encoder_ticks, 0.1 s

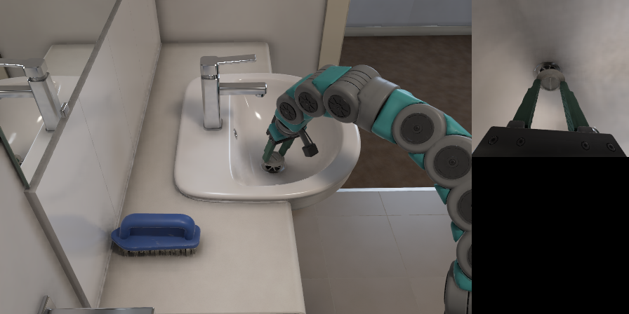R joints -15 6 18 16 -41 24 20, 655 -139 693, 34 -11 -93, 32 95 0, 37. Torso joints 190. Camera 162 499 1426, 52 -52 -68, -72 -70 -1
1878,2117,2253,2231,1584,2325,2271,37,190

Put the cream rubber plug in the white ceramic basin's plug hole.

1892,2123,2255,2236,1581,2316,2283,32,190
